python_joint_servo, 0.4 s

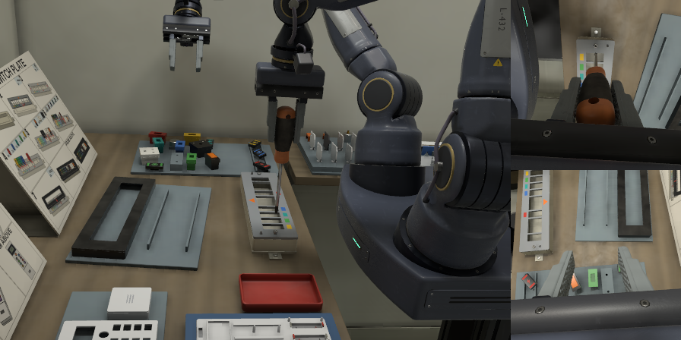R joints 45 36 31 57 3 97 73, 499 -379 265, 1 67 -75, 100 -1 0, 49. L joints -95 41 -71 108 22 68 103, 321 2 233, 0 0 -100, 100 -4 0, 33. Torso joints 505. Base. Camera 481 869 529, -12 -91 -38, -99 10 7
right.servo_j([0.789, 0.633, 0.549, 0.995, 0.048, 1.699, 1.268])
right.gripper.move(0.049)
left.servo_j([-1.660, 0.714, -1.246, 1.887, 0.391, 1.190, 1.795])
left.gripper.move(0.033)
torso.move(0.505)
base.move(0.000, 0.000, 0.000)

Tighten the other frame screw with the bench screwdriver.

right.servo_j([0.789, 0.632, 0.550, 0.996, 0.048, 1.698, 1.268])
left.servo_j([-1.650, 0.725, -1.240, 1.924, 0.400, 1.149, 1.790])
left.gripper.move(0.000)
